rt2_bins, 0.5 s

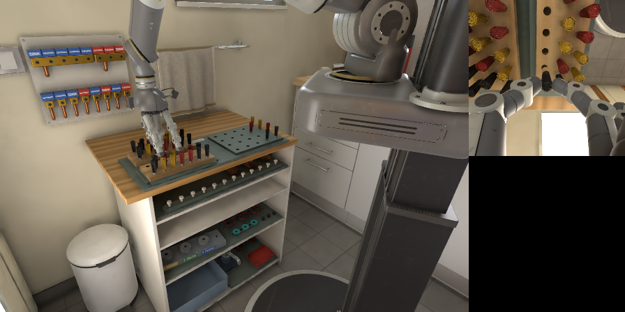R 638 -1 117, -5 2 -100, -88 48 6, 12, tips 0 -19 176, 30 110 167, 0 16 178, -30 111 168. Base. Camera 63 660 485, 36 -82 -45, -91 -40 1

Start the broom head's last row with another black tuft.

0 140 151 117 128 128 128 255 128 128 128 128 128 128 128 128 128 128 128 128 128 128 128
